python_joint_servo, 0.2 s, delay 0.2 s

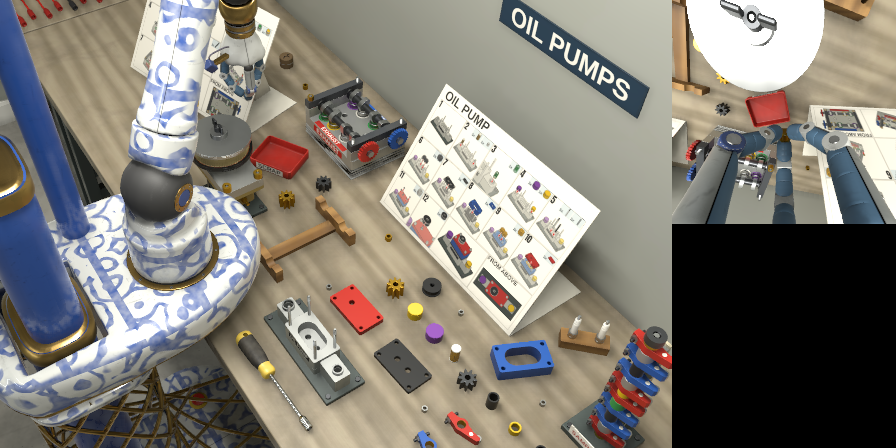R joints -28 28 20 105 -12 49 -23, 383 310 208, 0 0 -100, 23 97 0, 8, tips 0 -11 146, 11 6 146, -10 6 146. Torso joints 583. Base. Camera -187 -869 1236, 38 55 -74, 83 -56 1
arm.servo_j([-0.490, 0.486, 0.346, 1.839, -0.211, 0.855, -0.396])
arm.gripper.move(0.008)
arm.move_thumb(0.000, -0.011, 0.146)
arm.move_index(0.011, 0.006, 0.146)
arm.move_middle(-0.010, 0.006, 0.146)
torso.move(0.583)
base.move(0.000, 0.000, 0.000)

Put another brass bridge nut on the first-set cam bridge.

arm.servo_j([-0.205, 0.540, 0.496, 1.792, -0.322, 0.897, -1.234])
arm.gripper.move(0.000)
arm.move_thumb(0.000, 0.001, 0.139)
arm.move_index(-0.004, -0.002, 0.136)
arm.move_middle(0.004, -0.002, 0.137)
